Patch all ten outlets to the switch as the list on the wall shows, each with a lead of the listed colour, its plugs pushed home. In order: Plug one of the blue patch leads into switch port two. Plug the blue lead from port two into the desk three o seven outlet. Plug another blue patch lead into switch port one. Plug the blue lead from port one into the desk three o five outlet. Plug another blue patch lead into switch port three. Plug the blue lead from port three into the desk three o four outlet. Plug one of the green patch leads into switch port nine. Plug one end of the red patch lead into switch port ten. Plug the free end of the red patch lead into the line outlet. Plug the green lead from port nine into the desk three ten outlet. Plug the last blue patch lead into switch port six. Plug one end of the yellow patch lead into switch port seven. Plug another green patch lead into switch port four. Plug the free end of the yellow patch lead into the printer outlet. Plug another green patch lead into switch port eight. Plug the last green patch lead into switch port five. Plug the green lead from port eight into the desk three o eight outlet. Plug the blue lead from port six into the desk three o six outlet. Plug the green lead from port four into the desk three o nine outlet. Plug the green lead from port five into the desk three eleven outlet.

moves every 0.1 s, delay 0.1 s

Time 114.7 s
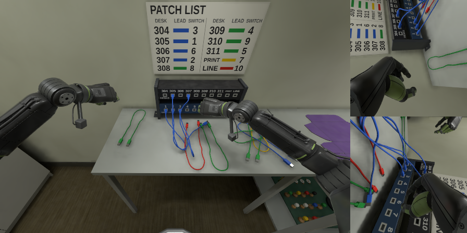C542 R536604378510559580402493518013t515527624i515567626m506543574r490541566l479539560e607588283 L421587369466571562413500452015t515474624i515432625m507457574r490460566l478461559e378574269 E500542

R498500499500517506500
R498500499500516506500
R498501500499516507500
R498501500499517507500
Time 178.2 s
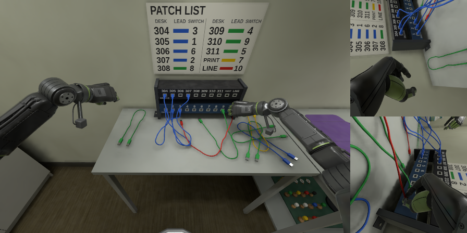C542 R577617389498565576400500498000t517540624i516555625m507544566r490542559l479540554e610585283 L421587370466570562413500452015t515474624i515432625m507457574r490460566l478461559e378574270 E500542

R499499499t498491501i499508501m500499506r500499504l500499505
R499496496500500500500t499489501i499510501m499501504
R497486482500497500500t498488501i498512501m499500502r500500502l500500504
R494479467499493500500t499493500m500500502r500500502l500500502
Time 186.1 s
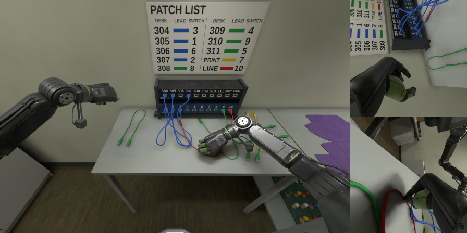C542 R529635339443578528438483423000t509546624i517550625m506544570r490540562l479539556e604595282 L421587369466571562413500452015t515474624i515432625m507457574r490460566l478461559e378574269 E500542

Rm500500497r500500497l500500498
Rm500500497r500500497l500500498
Rm500500497l500501498
Rm500500497r500501498l500501498
Rm500500497
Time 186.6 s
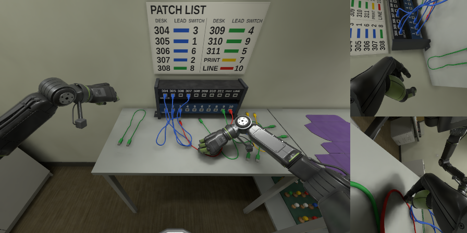C542 R529635339443578528438482423000t509546624i517550625m506545566r491540558l479540552e604595282 L421587369466571562413500452015t515474624i515432625m507457574r490460566l478461559e378574269 E500542

Rm500500497r499501499l500501499
Rm500500497r499501499l500501499
Rl500501499
Rm500500498r500501499l500501499
Rr500501499
Rr500502499
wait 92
R505490499500505499500t509523490i505476488
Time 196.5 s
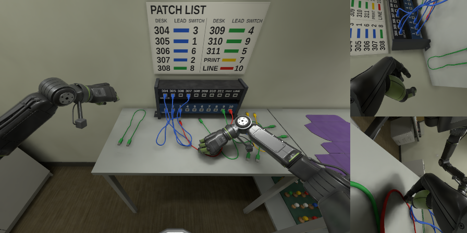C542 R529635339443578528438482423000t509546624i517550625m506546563r490543556l478542551e604595282 L421587369466571562413500452015t515474624i515432625m507457574r490460566l478461559e378574270 E500542

R508480499501510498500t508511496i503488494m500500502r500499502l500500502
R510482499502513498500t507492500i499506499m500498507r500498506l501497505
R512491499503516498500t507483501i498517501m500498509l500499506
R513496499503518498500t506482502i496517502r500499504l500499504
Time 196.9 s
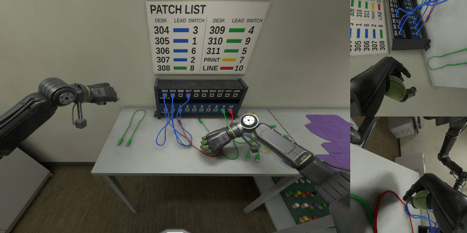C542 R534630340453579540424486437000t510543623i518552623m506544569r490541561l478540555e611592275 L421587369466571562413500452015t515474624i515432625m507457574r490460566l478461559e378574269 E500542

R513497500503517498500m500500505r500500502l500500502
R512497500502517498500t501495500m500500502r500500502l500500502e517489482
R512497501502518498500i499502500r500500502
R512497501503517498500i499501500r500500502
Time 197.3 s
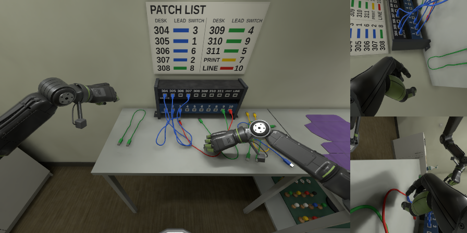C542 R539629341466578552411491456009t515530624i516564625m506544574r490541563l478540558e619588267 L421587369466571562413500452015t515474624i515432625m507457574r490460566l478461559e378574269 E500542

R513498500503517498500r500500502l501500501
R513498500503517498500
R512497500503517498500r500499501
R512497501502518498500r500499501l500499501
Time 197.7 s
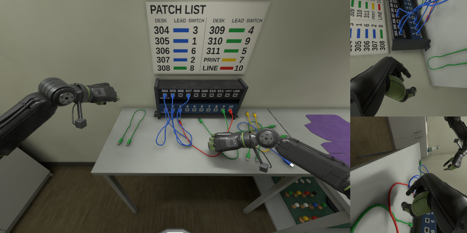C542 R545628342484577562402495481009t515530624i515564625m506544574r490541565l479540559e624583261 L421587369466571562413500452015t515474624i515432625m507457574r490460566l478461559e378574269 E500542

R512498501502518498500l500499501
R511498501503517498500
R511497501503517498500
R512498502502518498500
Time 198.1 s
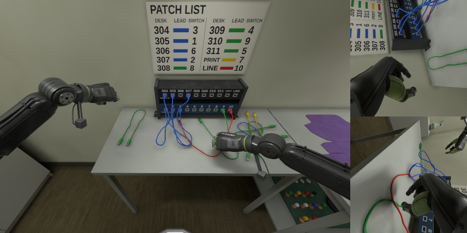C542 R551627343503574567400498507009t515530624i515564625m506544574r490540566l478539560e626582258 L421587369466571562413500452015t515474624i515432625m507457574r490460566l478461559e378574269 E500542

R511500502502518498500
R507504503503518498500
R503508503503517498500
R501506501502511499500
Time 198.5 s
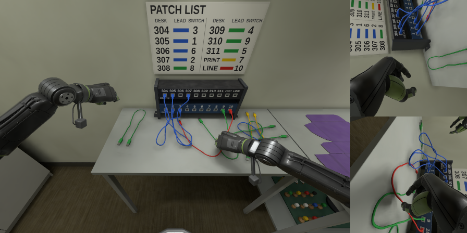C542 R556629344523572566406500533009t515530624i515564625m506544574r490540566l478539560e623590256 L421587369466571562413500452015t515474624i515432625m507457574r490460566l478461559e378574269 E500542

hold
hold
hold
R501504502t500502499i500497499
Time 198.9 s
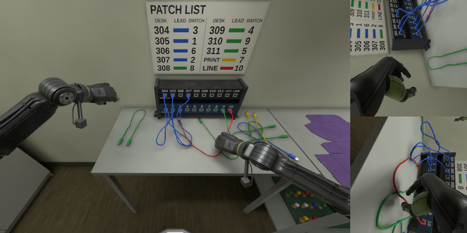C542 R556630344528571565408500539009t515530624i515564625m506544574r490540566l478539560e622592256 L421587369466571562413500452015t515474624i515432625m507457574r490460566l478461559e378574269 E500542

R502508504t501510497i502489497m500500498r500500498l501500498
R502510503t500504499i501496499m500500501r500501500l501500500
R502509503t501511497i502490497m500500498r500500498l500501498
R501505501t501516495i502485494m500500497r500500497l500500497
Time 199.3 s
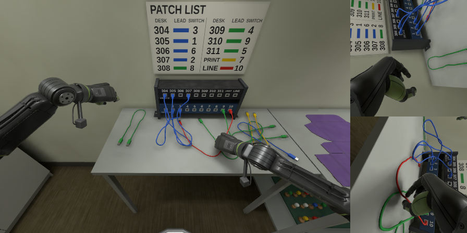C542 R557633346528571565408500539000t516536622i517557624m506544573r490540565l479539559e621593256 L421587369466571562413500452015t515474624i515432625m507457574r490460566l478461559e378574269 E500542

Rt502519493i503482492r500500497l501500497
Rt499494502i499505502m500500502r500500502l500500502
Rt500502500i500497500m500500501r500500501l500500501
Rt501509497i502490497m500500497r500501498l500501498
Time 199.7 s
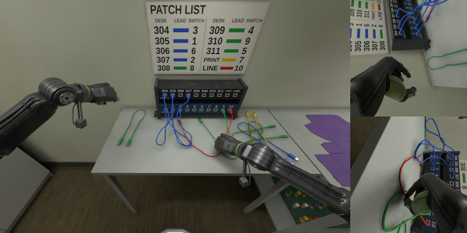C542 R557634346528571565408500539000t516540622i517553623m506544572r490540564l479539558e621593256 L421587369466571562413500452015t515474624i515432625m507457574r490460566l478461559e378574269 E500542

Rt501508498i501492498m500500497r500500497l501500497
Rt499490503i498511503m500500502r500500502l500500502
Rt499495502i498505502m500500505
Rt500503499i500498499m500500502r500500502l500500502
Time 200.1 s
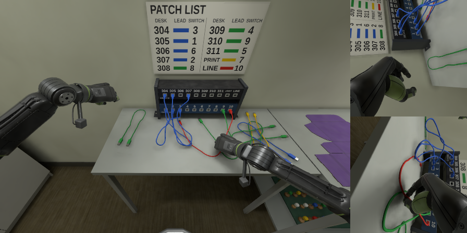C542 R557634346528571565408500539000t515536624i516557625m506544572r490540564l479539558e621593256 L421587369466571562413500452015t515474624i515432625m507457574r490460566l478461559e378574269 E500542

Rt501513496i502487495m500500497r500500497l501500497
Rt500499501i500502501m500500499r500500499l501500500
Rt499499502i499503502m500500502r500500502l500500502
Rt500499501i500502501
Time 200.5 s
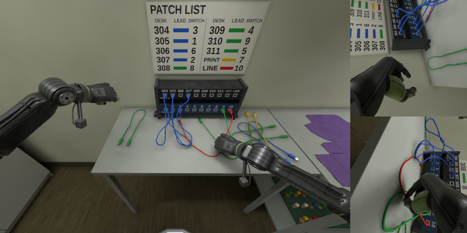C542 R557634346528571565408500539000t515540623i517554624m506544571r490540563l479539557e621593256 L421587369466571562413500452015t515474624i515432625m507457574r490460566l479461559e378574269 E500542

Rt501508497i501492497m500500499r500500499l500500499
Rt500500501i500501500m500500499r500500499l500500499
Rt500502501i500499501m500500501r500500501l500500501
hold
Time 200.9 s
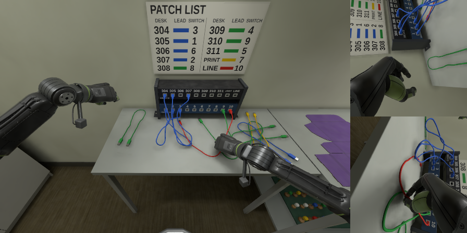C542 R557634346528571565408500539000t515540624i516555625m506544572r490540565l479539558e621593256 L421587369466571562413500452015t515474624i515432625m507457574r490460566l478461559e378574269 E500542

Rt500505500l500500501
Rt500505500i501496500
Rt500505500i501495500
Ri501494499
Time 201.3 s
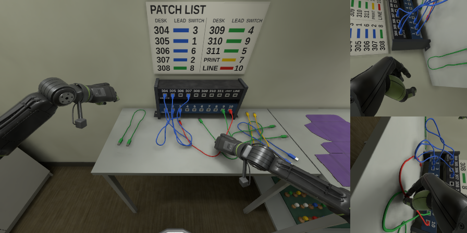C542 R557634346528571565408500539000t515542626i517554626m506544574r490540566l478539560e621593256 L421587369466571562413500452015t515474624i515432625m507457574r490460566l478461559e378574269 E500542

Ri500496499
Rt500511496i501488496m500500499r500500499l501500499
Rt501517494i503482493m500500497r500500497l501500497
R501498497t502520492i504479491
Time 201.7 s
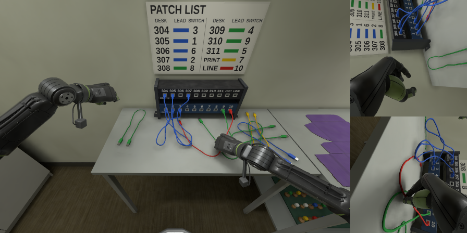C542 R557634346528571565408500539000t515543625i517552626m506544573r490540565l479539559e621593256 L421587369466571562413500452015t515474624i515432625m507457574r490460566l478461559e378574269 E500542

R502495490500498500500i503481492m500500497r500500497
R503491482500497500500m500500497r500500497l500500497
R503490479500497500500m500500497
R502490478500497500500m500500497r500500497
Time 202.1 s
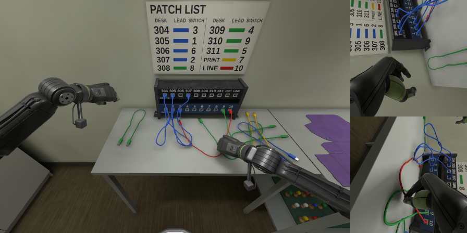C542 R559631341526570566407501536000t512544625i517552626m506544569r491540561l479539555e625588252 L421587369466571562413500452015t515474624i515432625m507457574r490460566l478461559e378574269 E500542

R500491476499497500500m500500497r500500497l501501498
R499492476499497501500m500500497l501501498
R497496481t509519494m500500497r499501497l500501498
Rm500500497l500501498
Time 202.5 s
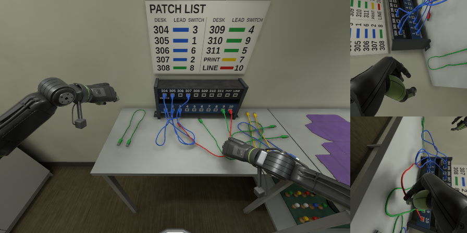C542 R561628335524570567406501533000t504543624i518546624m506544566r490540558l479540552e628581247 L421587368466571562413500452015t515474624i515432625m507457574r490460566l478461559e377574268 E500542

hold
Rm500500497r500501499l500501499
Rm500500497
Rr500502499
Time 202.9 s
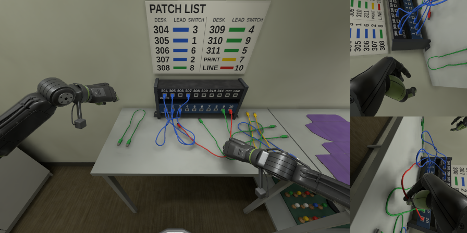C542 R561628335524570567406501533000t504543624i518545624m506546565r490541557l478541551e628581247 L421587368466571562413500452015t515474624i515432625m507457574r490460566l479461559e377574268 E500542

hold
hold
hold
hold
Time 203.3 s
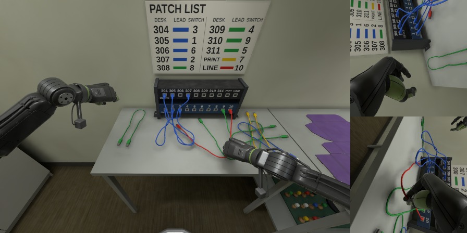C542 R561628335524570567406501533000t504543624i518545623m506546565r490543556l478542551e628581247 L421587368466571562413500452015t515474624i515432625m507457574r490460566l478461559e377574268 E500542

hold
hold
hold
hold
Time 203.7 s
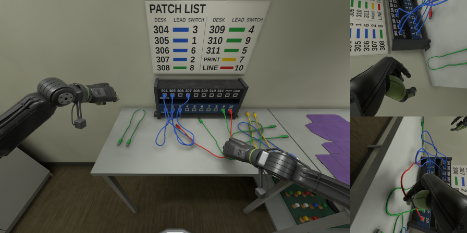C542 R561628335524570567406501533000t504543624i518545623m506546565r490543556l478542551e628581247 L421587368466571562413500452015t515474624i515432625m507457574r490460566l478461559e377574268 E500542

R503496495499497500500
R512492501499495500500
R509493500i502489495
R503497499
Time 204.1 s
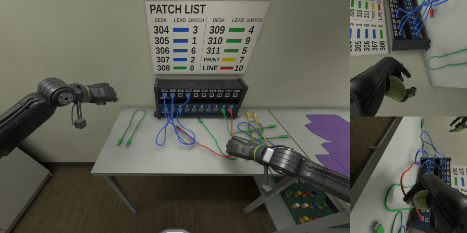C542 R564626337521571567404501530000t506545624i518544623m506546564r490543556l478542551e630576247 L421587369466570562413500452015t515474624i515432625m507457574r490460566l478461559e378574269 E500542

hold
hold
Rt510520494i502488495
hold
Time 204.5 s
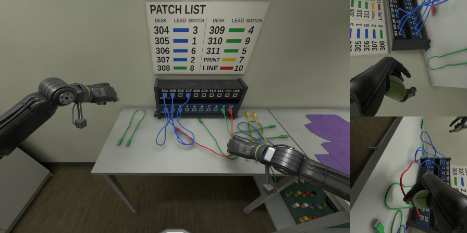C542 R564626337521571567404501529000t507544624i518544623m506546564r490543556l478542551e630576247 L421587369466571562413500452015t515474624i515432625m507457574r490460566l478461559e378574269 E500542

hold
hold
hold
R514497501500499500500
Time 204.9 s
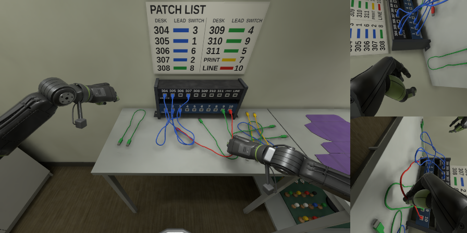C542 R564626337521571567404501529000t507544625i518544623m506546564r490543556l478542551e630576247 L421587369466571562413500452015t515474624i515432625m507457574r490460566l478461559e378574269 E500542

R529495504500498500500
R535493505501497500500
R534494506
R534495506500498500500
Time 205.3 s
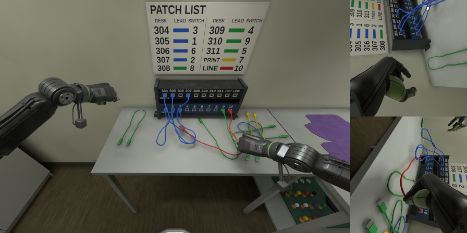C542 R578624340519571568404501526000t508544625i518544623m506546564r490543556l478542551e633565244 L421587369466570562413500452015t515474624i515432625m507457574r490460566l478461559e378574270 E500542

R533495506499498500500
R532494509500498500500
R532494511500497500500
R531494513500497500500
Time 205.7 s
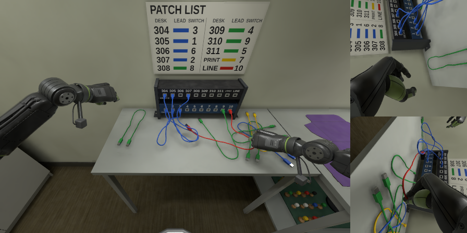C542 R593622344517571568403501524000t508544625i518544623m506546564r490543556l478542551e633561242 L421587369466571562413500452015t515474624i515432625m507457574r490460566l479461559e378574270 E500542

R529494515500497500500
R527494518500497500500
R526494521501497500500
R524494523501497500500
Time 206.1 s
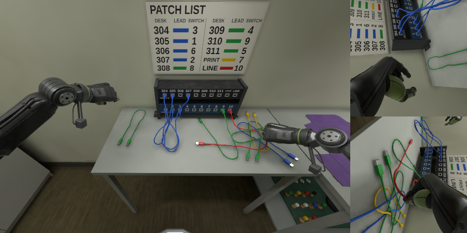C542 R607619354513571569402500518000t508544625i518544623m506546564r490543556l478542551e632566246 L421587369466571562413500452015t515474624i515432625m507457574r490460566l478461559e378574270 E500542

R522494525500498500500
R521495526500499499500
R519495525500499499500
R512496516e493507519
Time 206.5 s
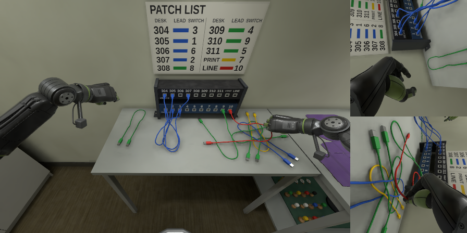C542 R615618364512571570401500516000t508544625i518544623m506546564r490543556l478542551e628575256 L421587369466571562413500452015t515474624i515432625m507457574r490460566l478461559e378574269 E500542

Re498500508
R500498499
hold
hold
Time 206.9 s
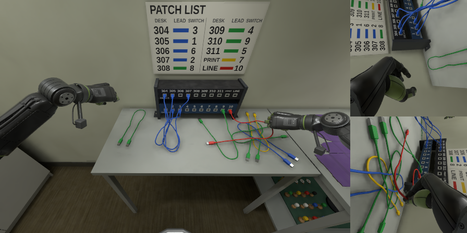C542 R616618366512571570401501516000t508544625i518544623m506546564r490543556l478542551e628575258 L421587369466570562413500452015t515474624i515432625m507457574r490460566l478461559e378574269 E500542

hold
R490509488500503500500
R480518476500507500500
R476521470500509500500
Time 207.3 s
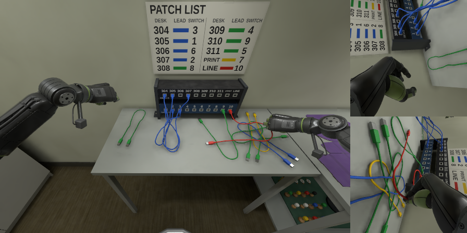C542 R612622361516571569402501521000t508544625i518544623m506546564r490543556l478542551e630573252 L421587369466571562413500452015t515474624i515432625m507457574r490460566l478461559e378574269 E500542

R478519472501509500500
R486511483
R495502495500501501500
R499499500
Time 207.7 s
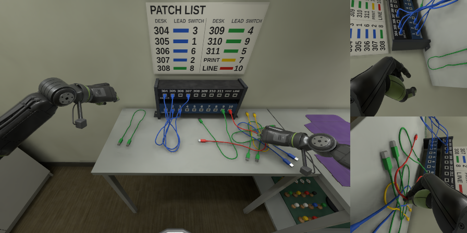C542 R606628354521571568404500529000t508544625i518544623m506546564r490543556l478542551e632569246 L421587369466571562413500452015t515474624i515432625m507457574r490460566l478461559e378574270 E500542

hold
hold
hold
Rt509520493m500499499
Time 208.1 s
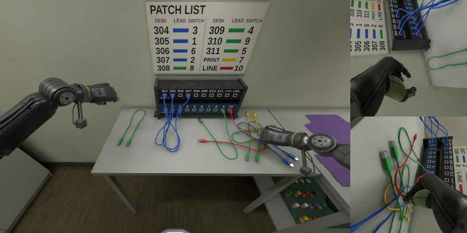C542 R606628353521571568404500529000t508544625i518544623m506546564r490543556l478542551e632569246 L421587369466570562413500452015t515474624i515432625m507457574r490460566l479461559e378574269 E500542

Rt508511497i500496498m500499501r500499502l500499501
Rt507494500i498512502m500497505r500499504l501499503
Rt507482500i497523502m500498509r500499506l501498507
Rt508479500i497527503r500499505
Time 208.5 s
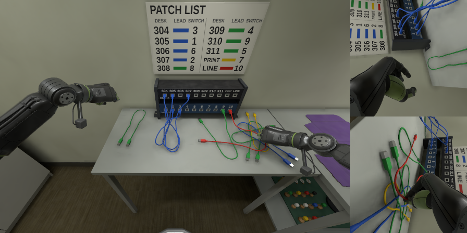C542 R606628353521571567404500529000t510541624i517549623m506544569r490541560l479540554e632569246 L421587369466571562413500452015t515474624i515432625m507457574r490460566l478461559e378574269 E500542

Rt507481499i497525501m500500502r500500502
Rt502493499i499509500m500500502r500500502l500500502
Rt500499500i500501500r500500502l500500502
Ri500497501
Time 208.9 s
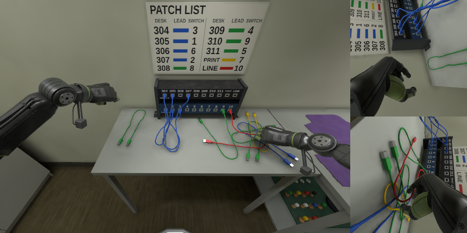C542 R606628353521571567404500529018t516524624i515571625m506544573r490541564l479539559e632569246 L421587369466571562413500452015t515474624i515432625m507457574r490460566l478461559e378574269 E500542

Rr500500502
Ri500498500r500499501
R500498499r500499501
hold
